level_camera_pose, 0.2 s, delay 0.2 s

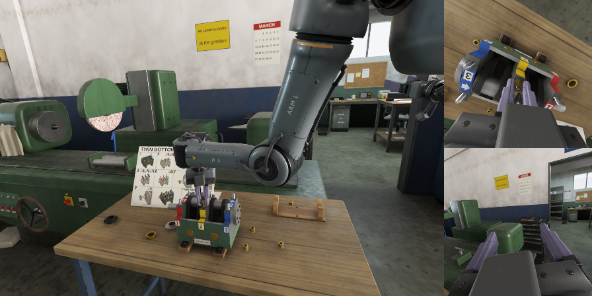R 643 37 876, -14 -19 97, 99 -10 12, 80. L -88 396 727, 0 100 0, -100 0 2, 16. Base. Camera 1370, -1 28 96, 100 5 0
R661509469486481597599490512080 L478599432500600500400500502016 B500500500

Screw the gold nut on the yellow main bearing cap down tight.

L478599432500600500400500502031
